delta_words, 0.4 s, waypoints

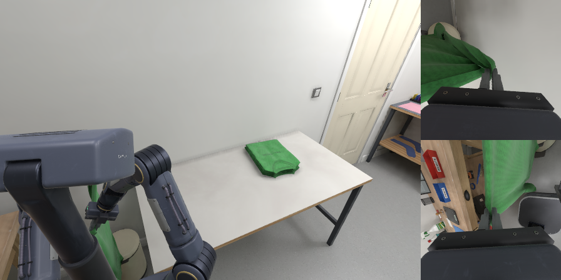R -478 775 537, -52 82 -22, 75 57 34, 5. L -627 776 856, -25 79 56, -32 -62 72, 5. Base. Camera 1016, 0 55 84, 100 1 0

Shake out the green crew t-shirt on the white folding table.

R down 7 tipnear 1 open 2 L right 3 down 6 away 1 tipaway 0 close 5 B500500500
